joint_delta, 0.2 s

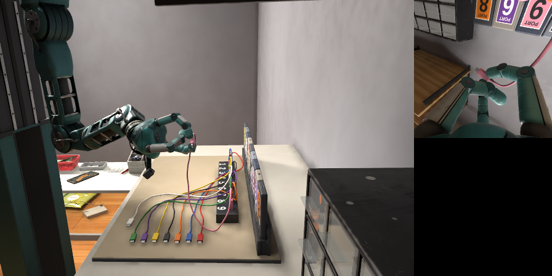R joints 13 -4 118 -49 -52 -29, 550 -177 224, 98 -22 1, 20 91 36, 24, tips 0 30 106, 13 8 139, -14 8 139. Torso joints 731. Base. Camera 759 -858 436, -23 93 -27, 97 24 -3

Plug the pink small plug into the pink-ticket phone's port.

R492517487556498549485t500500500i493496496m507496495 B500500500
